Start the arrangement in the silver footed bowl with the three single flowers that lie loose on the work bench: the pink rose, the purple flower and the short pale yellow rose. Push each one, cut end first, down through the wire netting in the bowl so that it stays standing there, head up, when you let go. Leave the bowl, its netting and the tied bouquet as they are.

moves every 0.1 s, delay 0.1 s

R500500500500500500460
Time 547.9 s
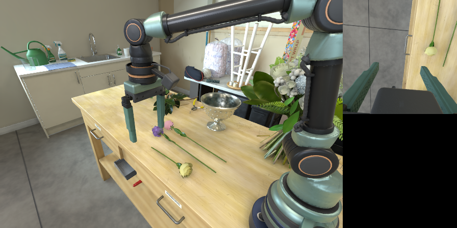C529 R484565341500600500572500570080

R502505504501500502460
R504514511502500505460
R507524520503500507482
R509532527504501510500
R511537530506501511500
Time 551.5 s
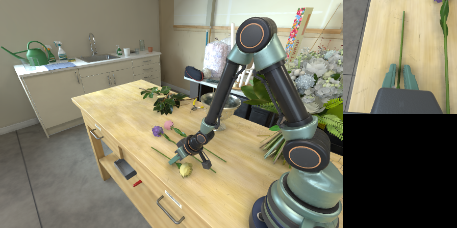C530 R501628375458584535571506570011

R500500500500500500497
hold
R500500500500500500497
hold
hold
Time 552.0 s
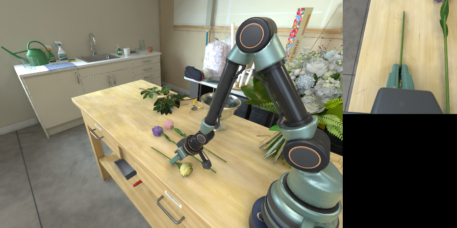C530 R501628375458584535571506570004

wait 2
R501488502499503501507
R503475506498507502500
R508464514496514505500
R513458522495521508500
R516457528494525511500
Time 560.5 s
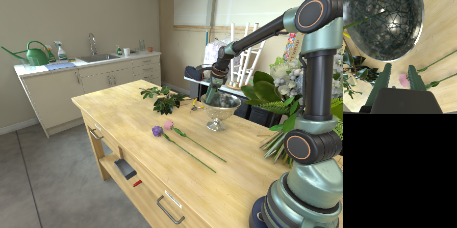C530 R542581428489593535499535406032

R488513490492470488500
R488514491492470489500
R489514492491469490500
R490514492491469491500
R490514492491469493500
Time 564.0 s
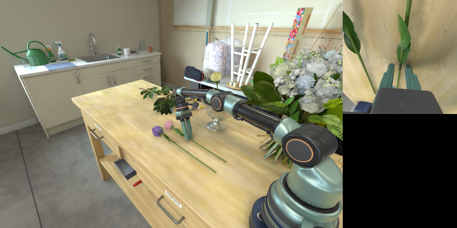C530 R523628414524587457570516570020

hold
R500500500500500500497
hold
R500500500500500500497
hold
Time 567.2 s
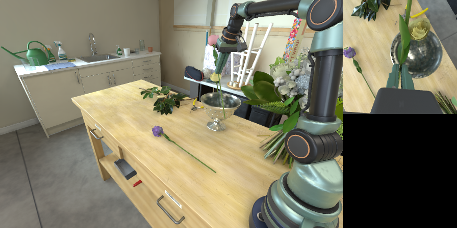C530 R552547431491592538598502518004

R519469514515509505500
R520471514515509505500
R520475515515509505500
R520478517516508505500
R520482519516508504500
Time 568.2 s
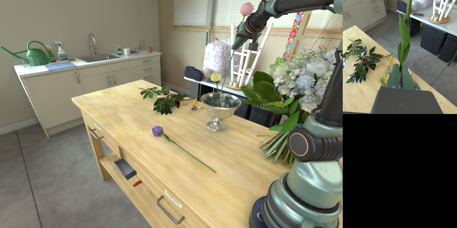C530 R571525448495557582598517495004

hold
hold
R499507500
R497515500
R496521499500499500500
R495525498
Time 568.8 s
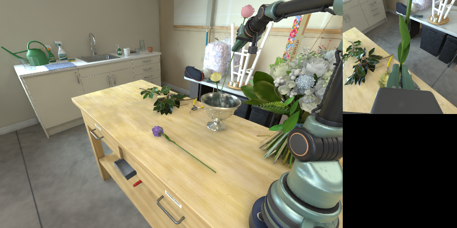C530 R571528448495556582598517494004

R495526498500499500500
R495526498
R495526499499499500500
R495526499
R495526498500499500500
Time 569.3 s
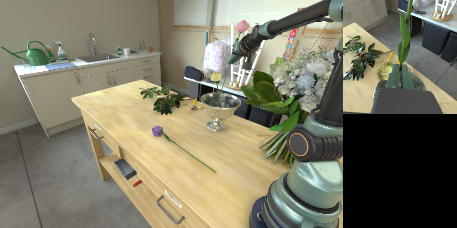C530 R569542447493557582598517496004

R495526498
R495526499500499500500
R496525499500499500500
R496521499
R497517499500499500500
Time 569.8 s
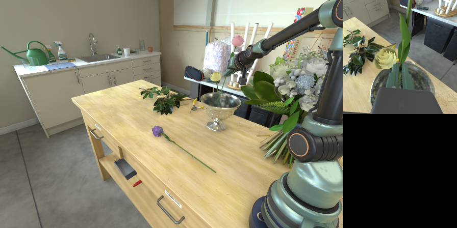C530 R566557447492556582599517498004

R498510499
hold
hold
hold
R500500500500500500520
hold
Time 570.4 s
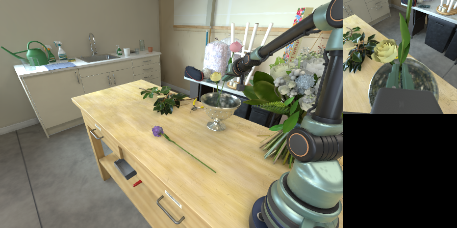C530 R565562446491556582599517499004

hold
hold
hold
hold
R500496497
R500491491
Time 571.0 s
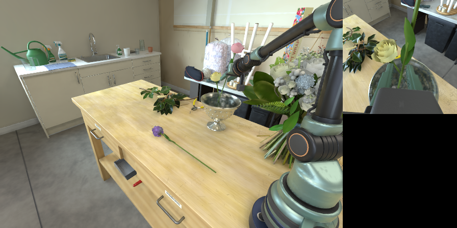C530 R565561446491556582599517499024

R497485484500499500500
R491480478500498500500
R488480477500497500500
R488485482500497500500
R491491489500498500500
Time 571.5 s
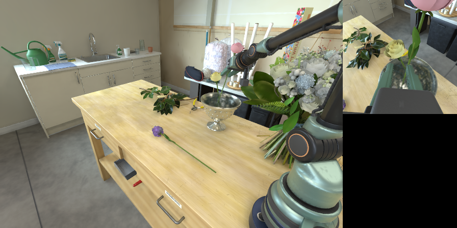C530 R562552436488556582598517502024

hold
hold
hold
hold
R494505497496498498508
R487511493491496497500
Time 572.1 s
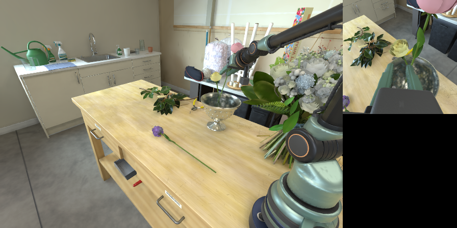C530 R560551434487557581598517504024

R481516491488494496500
R477521489485492495500
R476524487484492494500
R476524486484491494500
R477524486484491493500
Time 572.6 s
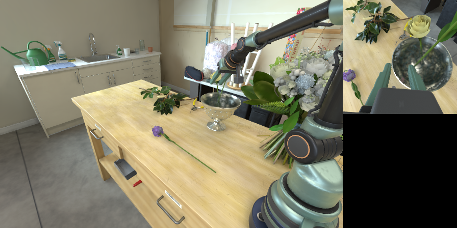C530 R549562428484577562599510513032

R478524487484491493500
R479524486484492493500
R479524486484492493500
R479524486485491493500
R480524486485491493500
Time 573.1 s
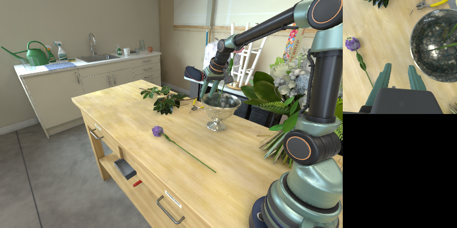C530 R538575421488593533596503528032

R480524486485491493500
R481523486486491493500
R481523486485491493500
R481523486485491492500
R482524486485491493500
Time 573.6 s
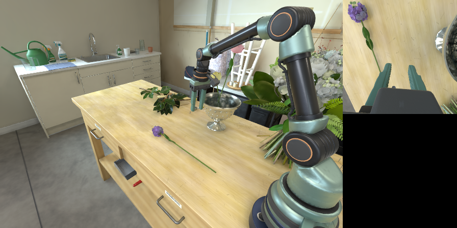C530 R528588413498600504590500544032

R483523487486490493500
R484523487486490493500
R484523487485491492500
R484523487485491492500
R484523488486491492500
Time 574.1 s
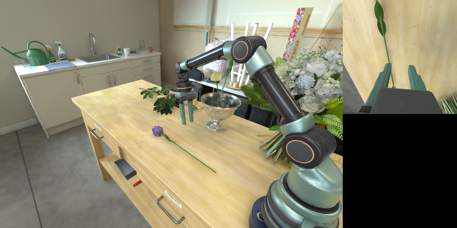C530 R518601406515596476581502559032

R484523489486492492500
R484524489486492492500
R488524491489493494500
R492522494492495496500
R496513497496497498500
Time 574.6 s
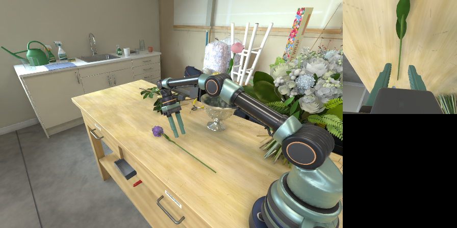C530 R510613399533585458572507569032

hold
hold
hold
hold
R500500501
hold
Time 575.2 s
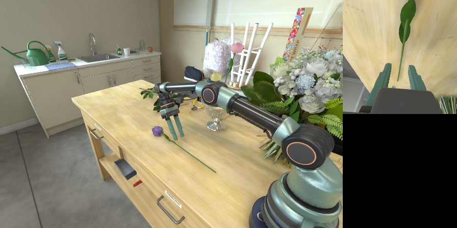C530 R509615399534583456571508570032

R500500501
hold
hold
R500507500
R500514500499500500497
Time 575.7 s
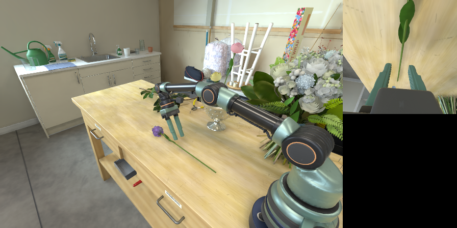C530 R509615399534583456571508570032

R500519500
R500522500
R500521500500500501497
R499517501
R499509501500500500497
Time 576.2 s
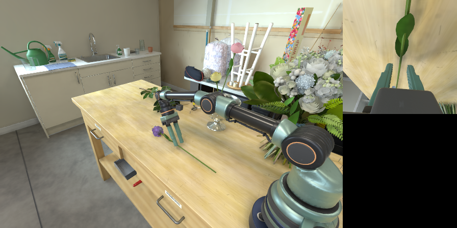C530 R509625399534583456571508570027

R500503500500500500500
R500500500500500500497
R500500500
R500500500500500500497
hold
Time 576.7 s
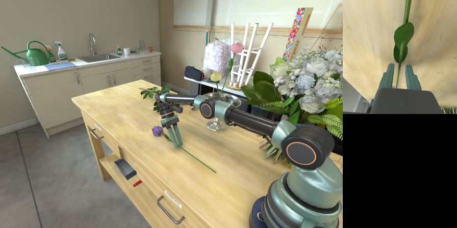C530 R509628400534583456571508570021

R500500500500500500497
hold
R500500500500500500497
hold
R500500500500500500497
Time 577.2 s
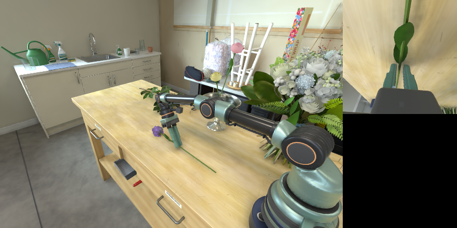C530 R509628399534583456571508570012

hold
R500500500500500500497
hold
hold
hold
hold
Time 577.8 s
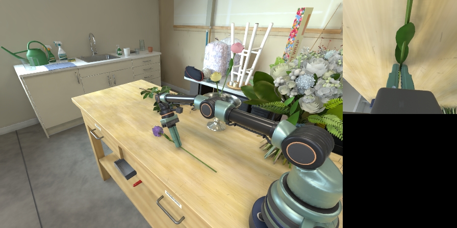C530 R509628400534583456571508570004

R500500500500500500507
hold
R500500499
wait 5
R501488501501500501500
R502475502503501502500
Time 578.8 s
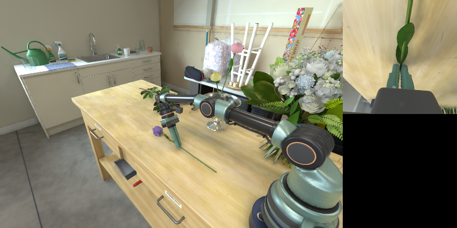C530 R509628399534583456570508570004

R504466505506502504500
R506463507508503506500
R509461507510504507500
R511458508512505508500
R511457510514506509500
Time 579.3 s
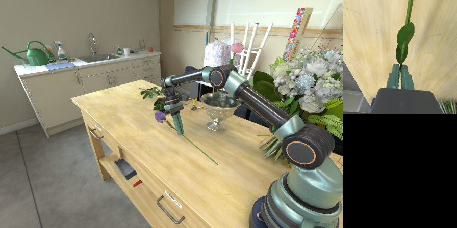C530 R512610402525591466573506568004

R511458511515506509500
R512458511515506509500
R512459511514506509500
R512459512514506508500
R512460512515506508500
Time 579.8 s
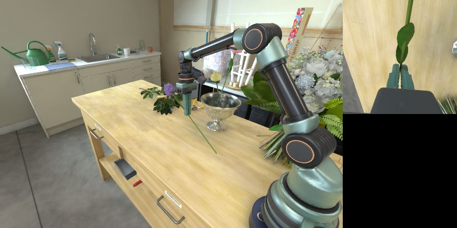C530 R519587408505599491580501560004

R513460512515506508500
R513459512515506508500
R514461512515506508500
R514461513516506508500
R515461514515506508500
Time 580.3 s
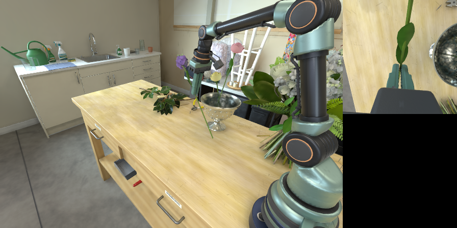C530 R526565415490597520586499551004

R516462514515506507500
R517464514516506507500
R518465514516506507500
R519467515516506507500
R520469516516506506500
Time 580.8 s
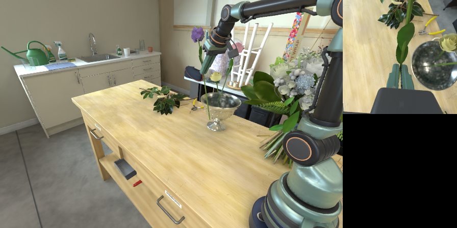C530 R534544422480585549592498540004

R522471517517506506500
R524474517517506505500
R525479518517506504500
R527483519517507504500
R527488518515506503500
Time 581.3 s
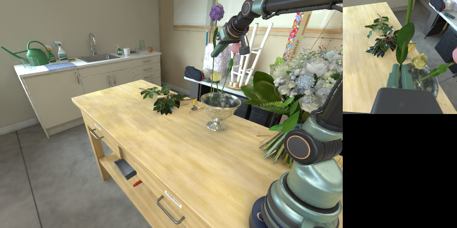C530 R546530431479562575596498529004

R524493515512505501500
R517497511509504501500
R509499505
hold
hold
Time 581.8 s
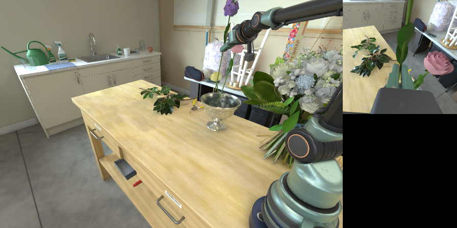C530 R556526438484545588598496520004

hold
R500508501499500500500
R500516503
R501522504499500500500
R501524504
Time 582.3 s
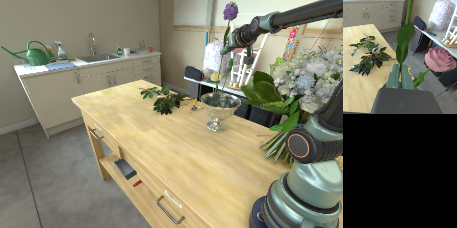C530 R556530439484546587598496520004

R500525504
R500526504500500500500
R500526504
R500526504
R500526505
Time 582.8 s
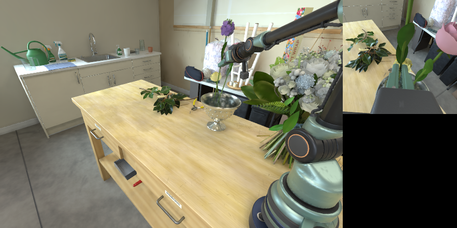C530 R556544441484546587598496519004

R500526505
R501526504
R501525504
R500522504
R500517503500500500500
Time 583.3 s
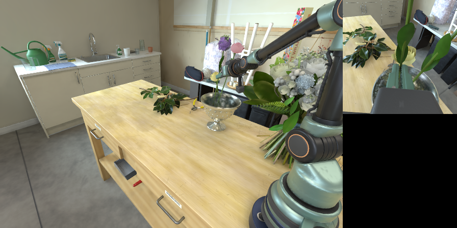C530 R556559444485547587598496519004

R500510501
hold
hold
hold
R500500500500500500520
hold
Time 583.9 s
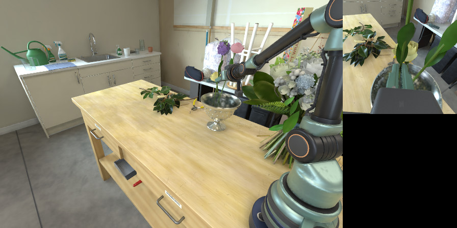C530 R556562444485546587598496519004

hold
hold
R500497496
R501492489
R499487479500499500500
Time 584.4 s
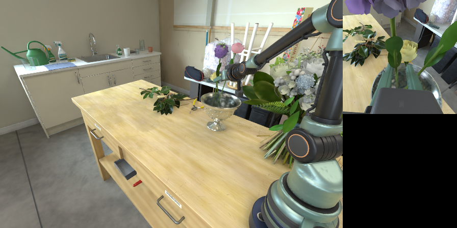C530 R556561443485547587598496519024

R496482471500498500500
R491480467500497500500
R486480467500496500500
R484483471499495500500
R485488478499495500500
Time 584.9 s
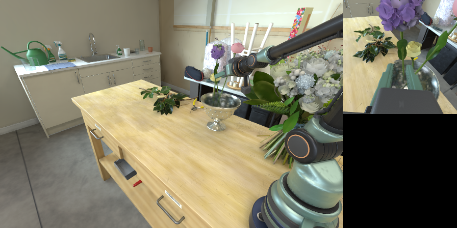C530 R552551427480546586597496525024

R489492486
R495497494
R498499498
hold
hold
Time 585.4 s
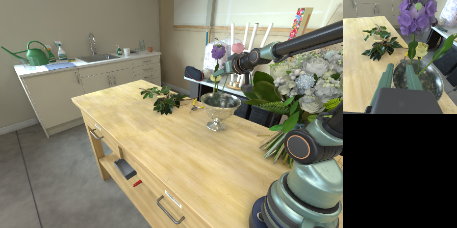C530 R549548422477547585596497528024

hold
hold
hold
hold
hold
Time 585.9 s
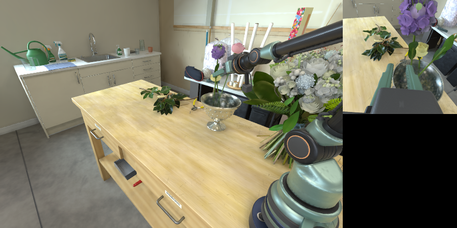C530 R549548422477547585596497528024

hold
hold
hold
hold
hold
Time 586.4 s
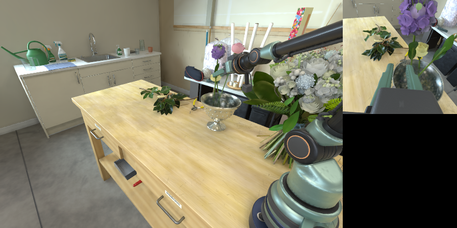C530 R549548422477547585596497528024

done
